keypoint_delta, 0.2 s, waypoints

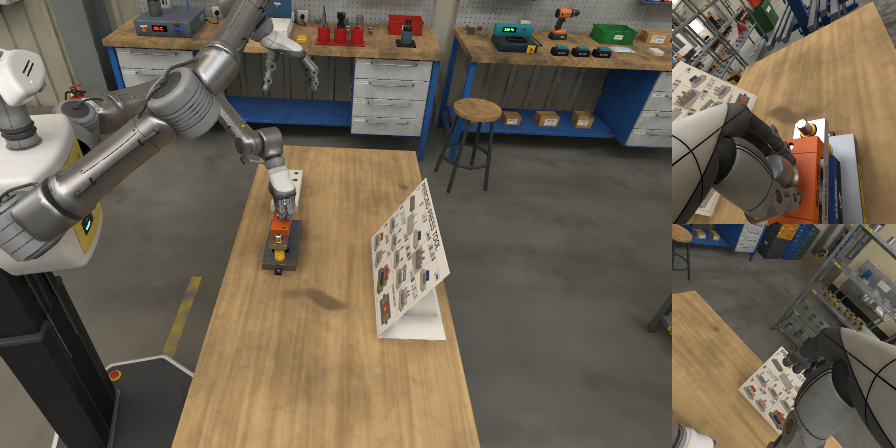R -107 458 1137, 0 100 0, 97 0 23, 104, tips 9 -10 133, 25 112 135, 7 113 135, -11 113 131. L -146 885 1145, 0 100 0, -50 0 87, 24, tips 15 -31 134, 26 -71 136, 6 -71 135, -11 -45 63. Base. Camera 1031, 2 63 78, 100 -3 0

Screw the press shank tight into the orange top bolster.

R500500502500500499500501499t500500500 L502500501516500490480500509t500483495i498511497m500510496r500499498 B500500500
